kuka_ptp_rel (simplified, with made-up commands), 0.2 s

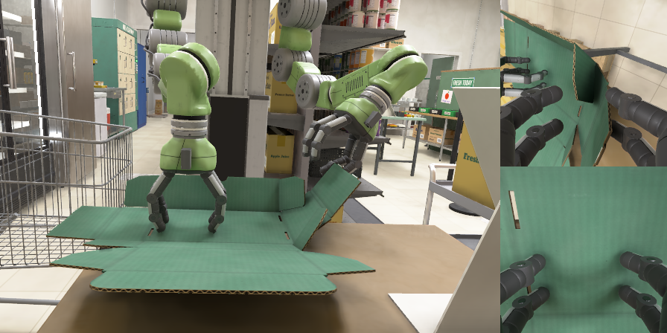R joints -12 28 26 43 40 -118 -37, 613 -81 18, 1 1 -100, 2 100 1, 70, tips 18 -43 146, 18 42 147, -18 43 146, -18 -43 147. L joints 18 -11 62 55 92 -134 -32, 524 173 114, 16 -64 -75, -18 73 -66, 40, tips 18 28 147, 18 -28 147, -18 -28 147, -18 30 147. Torso joints 684. Base. Camera 1224 -35 253, -97 9 -21, 8 100 5

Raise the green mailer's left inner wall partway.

R: GRIP(73.7)
L: PTP_REL {A1 -4.95, A2 1.70, A3 2.13, A4 -1.76, A5 0.80, A6 -1.89, A7 2.73}
L: GRIP(39.7)
L: SET_ring({ring_x 0.0, ring_y -0.7, ring_z -1.0})
